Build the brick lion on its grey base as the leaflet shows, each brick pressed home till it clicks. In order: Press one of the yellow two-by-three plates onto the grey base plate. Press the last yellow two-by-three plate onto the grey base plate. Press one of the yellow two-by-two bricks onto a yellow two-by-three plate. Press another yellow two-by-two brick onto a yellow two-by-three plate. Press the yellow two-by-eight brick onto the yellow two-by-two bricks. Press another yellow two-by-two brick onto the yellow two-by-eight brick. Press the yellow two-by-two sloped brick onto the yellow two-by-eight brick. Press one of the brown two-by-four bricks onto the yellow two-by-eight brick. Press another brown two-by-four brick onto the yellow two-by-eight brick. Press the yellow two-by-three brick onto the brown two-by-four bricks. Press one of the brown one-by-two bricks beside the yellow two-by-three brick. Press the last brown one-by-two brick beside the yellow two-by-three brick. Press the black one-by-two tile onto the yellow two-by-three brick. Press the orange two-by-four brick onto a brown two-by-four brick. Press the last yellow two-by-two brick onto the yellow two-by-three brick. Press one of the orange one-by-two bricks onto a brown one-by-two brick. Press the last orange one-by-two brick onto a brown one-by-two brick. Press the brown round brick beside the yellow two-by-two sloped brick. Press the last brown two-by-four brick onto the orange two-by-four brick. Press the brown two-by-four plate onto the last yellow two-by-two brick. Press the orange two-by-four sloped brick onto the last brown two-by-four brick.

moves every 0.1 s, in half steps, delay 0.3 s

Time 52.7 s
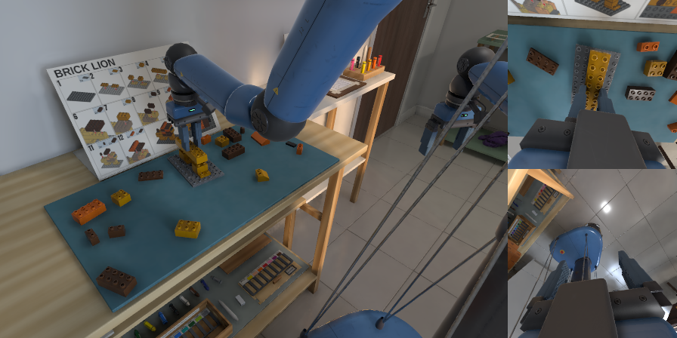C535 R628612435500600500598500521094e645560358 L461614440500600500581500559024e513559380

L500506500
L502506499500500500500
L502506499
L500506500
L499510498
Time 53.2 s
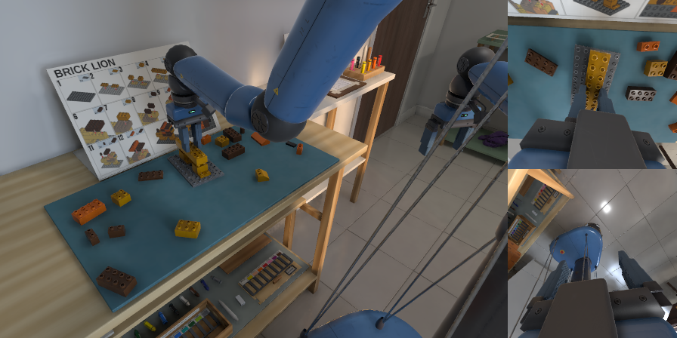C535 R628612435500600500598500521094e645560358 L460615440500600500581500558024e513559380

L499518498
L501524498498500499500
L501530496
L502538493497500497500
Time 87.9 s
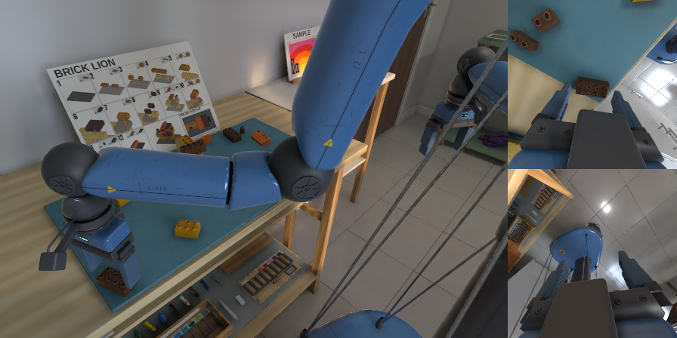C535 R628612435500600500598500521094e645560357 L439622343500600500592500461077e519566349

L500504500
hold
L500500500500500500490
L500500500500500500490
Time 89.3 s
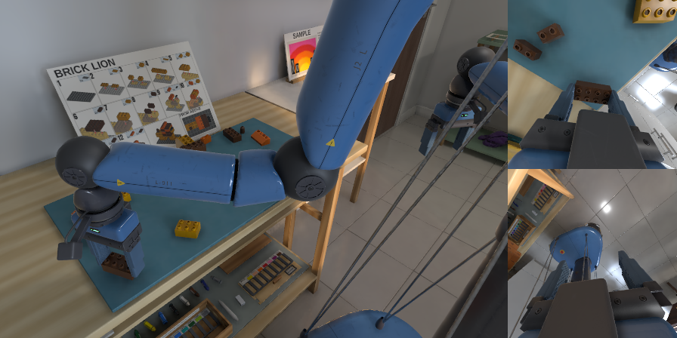C535 R628612435500600500598500521094e645560357 L442622351500600500595500469062e522566350

L532476599502466499500
L530478600502466499500
L530478600502468499500
L530480600502468499500
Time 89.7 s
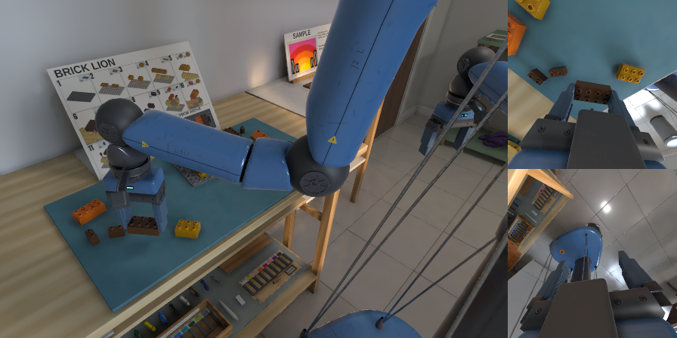C535 R628612435500600500598500521094e645560357 L448616372499600499600501493062e526567353

L530480600501466498500
L530482600501466498500
L530484600500468500500
L531488597500468500500
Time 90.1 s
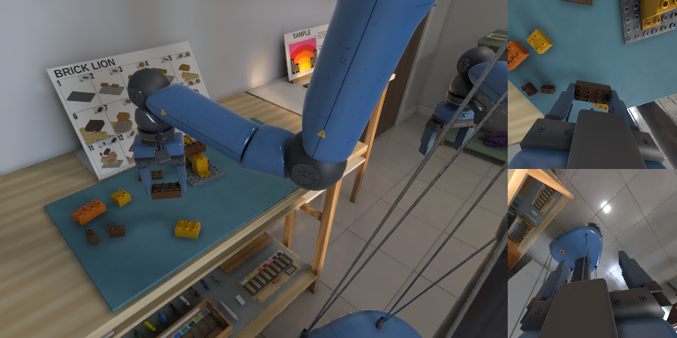C535 R628612435500600500598500521094e645560357 L455612394499600500598501519062e525567357

L530490593502468499500
L525492582502472499500
L518496566502478499500
L512500542502486499500
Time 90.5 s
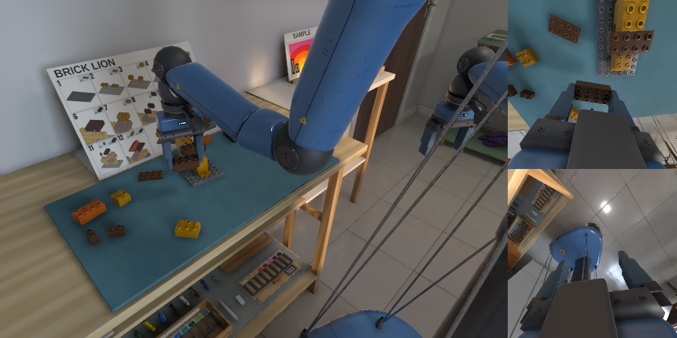C535 R628612435500600500598500521094e645560357 L462608416500600499590501543062e521565365

L506502521500492500500
L504504507
L501504502
hold
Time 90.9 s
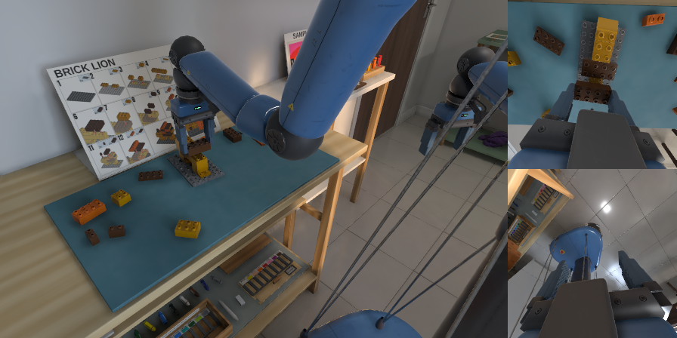C535 R628612435500600500598500521094e645560357 L466608431500600500582500558062e519563372

hold
hold
hold
hold
hold
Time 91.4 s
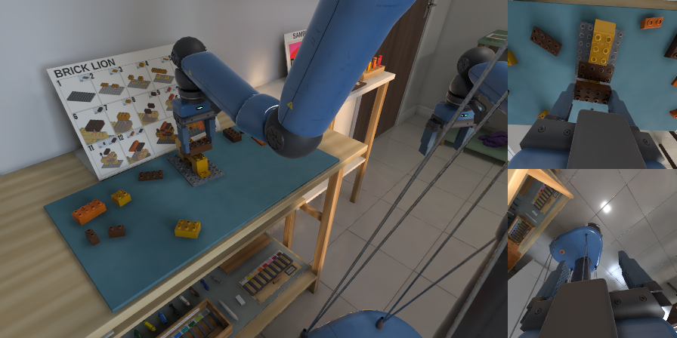C535 R628612435500600500598500521094e645560357 L467608432500600500581500559062e519563373

hold
L500504500
L500508500
L502512499
L502514499
L500512500
L499510502
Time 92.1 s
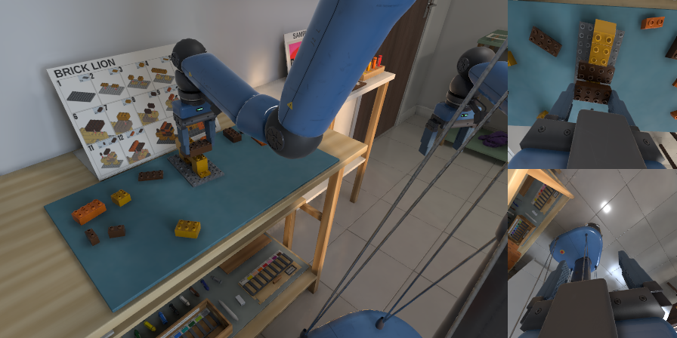C535 R628612435500600500598500521094e645560357 L467609432500600500581500559062e519563373

L497508503
L498506501
L500504500
L502506499
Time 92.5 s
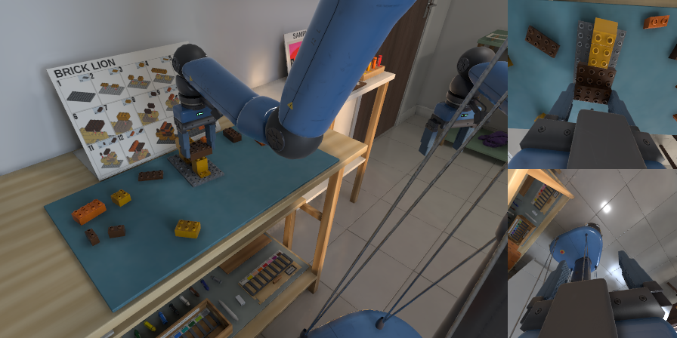C535 R628612435500600500598500521094e645560357 L466612432500600500581500559062e519563372

L501512498
L501516498
L501524496499500498500
L503526495497500497500
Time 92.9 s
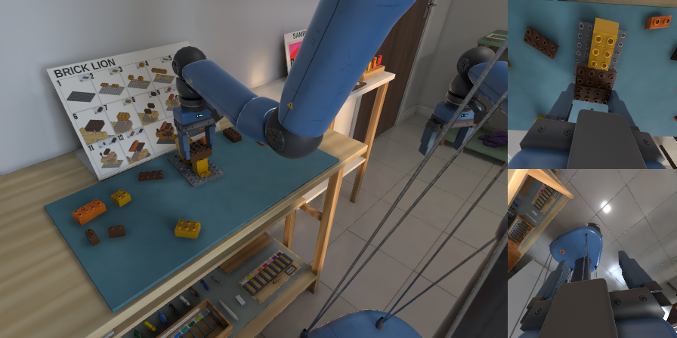C535 R628612435500600500598500521094e645560357 L466614432500600500581500559062e519563372

L503528495
hold
hold
L501514498498500499500
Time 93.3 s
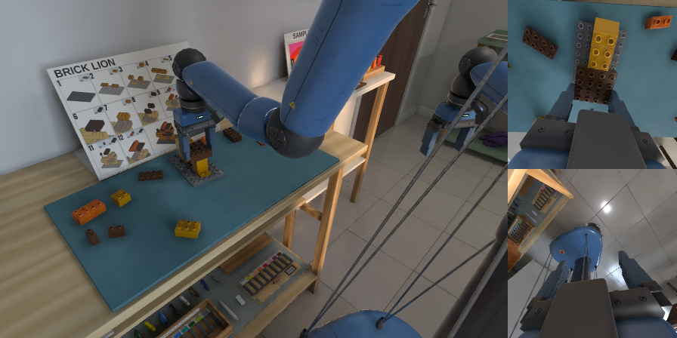C535 R629612435500600500598500521094e645560357 L466614432500600501581500559062e519563373

L500502500499500498510
L500500500
hold
hold
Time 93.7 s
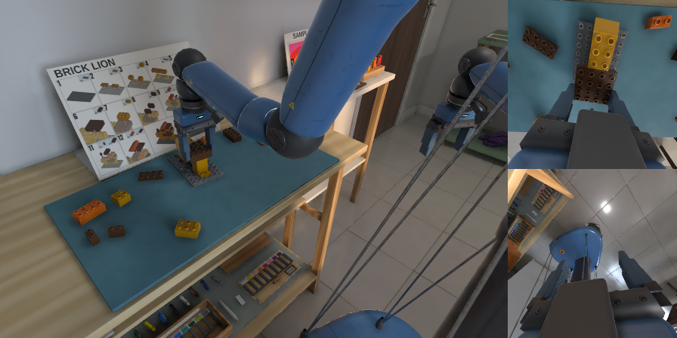C535 R629612435500600500598500521094e645560357 L466614432500600500581500559062e519563372

L502496499
L500486500
L500474500
L499470496501498502500
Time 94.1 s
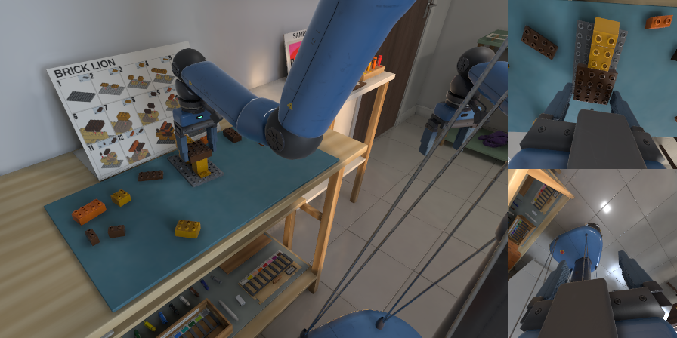C535 R628612435500600500598500521094e645560357 L466614432500600500581499559072e519563372

L499470488500496500500
L500478469500488500500
L499488451500480500473
L500498432498472501500
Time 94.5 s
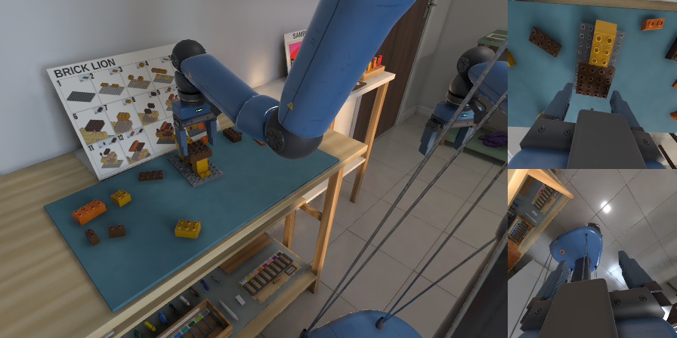C535 R628612435500600500598500521094e645560357 L466609432500600501580500560072e519563372

L498506419498466501500
L497514414500464500500
L497518414500464500500
L497522416500464500500
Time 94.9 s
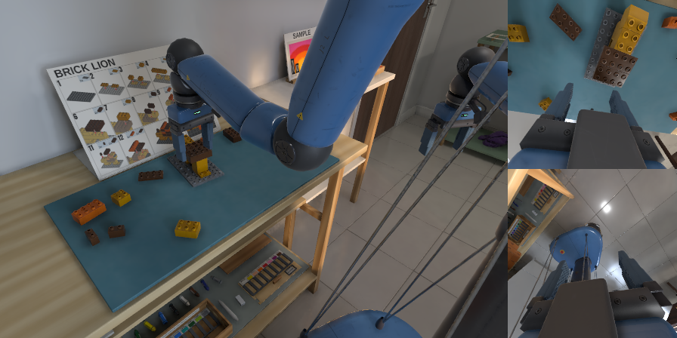C535 R628612435500600500598500521094e645560357 L466607419500600500569500573063e522565367

L497524416500464500500
L497526416498466501500
L498528418498466501500
L498528426500468500500
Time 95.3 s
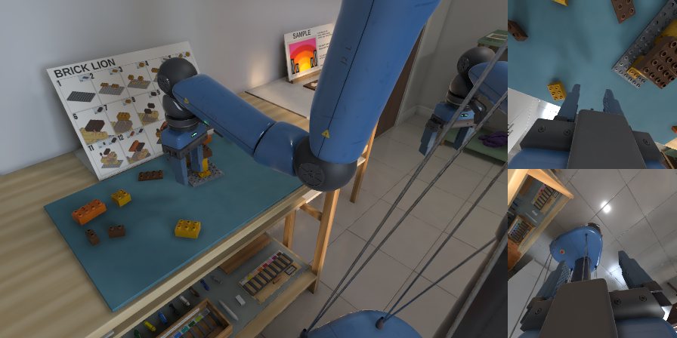C535 R628612435500600500598500521094e645560357 L465611400500600501546499589045e529567356

L499526436500474500500
L498522455498482501500
L499518473498488501500
L499510488
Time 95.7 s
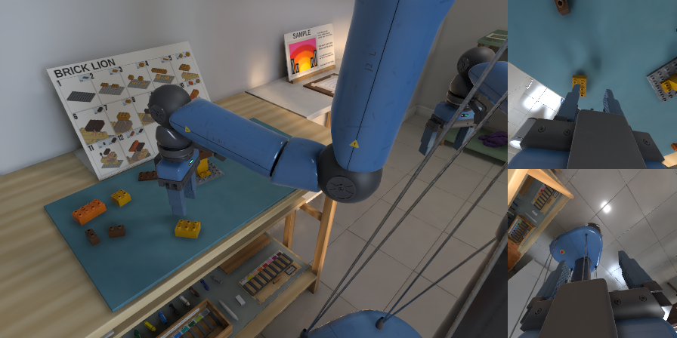C535 R628612435500600500598500521094e645560357 L465617384500600501524499597045e537568351

L499506496
hold
L500502500
hold
